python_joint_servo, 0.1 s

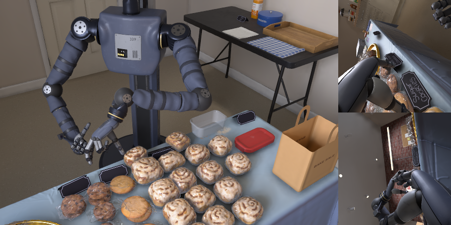R joints 30 29 -88 66 -124 -87 -56, 456 -99 38, -4 50 87, 100 8 0, 92, tips 15 -7 124, 21 100 125, 4 100 125, -12 101 122, -28 100 104. L joints 58 28 -62 99 38 -70 -2, 611 67 76, 35 26 -90, -57 82 2, 96, tips 15 12 123, 23 -106 124, 6 -106 125, -10 -40 67, -21 -39 60. Torso joints 578. Camera 1399 461 835, -81 -17 -55, -21 98 1
right.servo_j([0.522, 0.498, -1.531, 1.158, -2.163, -1.515, -0.984])
right.gripper.move(0.092)
right.move_thumb(0.015, -0.007, 0.124)
right.move_index(0.021, 0.100, 0.125)
right.move_middle(0.004, 0.100, 0.125)
right.move_ring(-0.012, 0.101, 0.122)
right.move_little(-0.028, 0.100, 0.104)
left.servo_j([1.018, 0.485, -1.077, 1.723, 0.668, -1.214, -0.040])
left.gripper.move(0.096)
left.move_thumb(0.015, 0.012, 0.123)
left.move_index(0.023, -0.106, 0.124)
left.move_middle(0.006, -0.106, 0.125)
left.move_ring(-0.010, -0.040, 0.067)
left.move_little(-0.021, -0.039, 0.060)
torso.move(0.578)

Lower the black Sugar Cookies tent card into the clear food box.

right.move_thumb(0.015, -0.006, 0.124)
right.move_index(0.021, 0.101, 0.125)
right.move_ring(-0.012, 0.100, 0.122)
right.move_little(-0.028, 0.101, 0.104)
left.servo_j([1.001, 0.500, -1.102, 1.669, 0.672, -1.130, -0.073])
left.move_middle(0.005, -0.106, 0.125)
left.move_ring(-0.010, -0.041, 0.066)
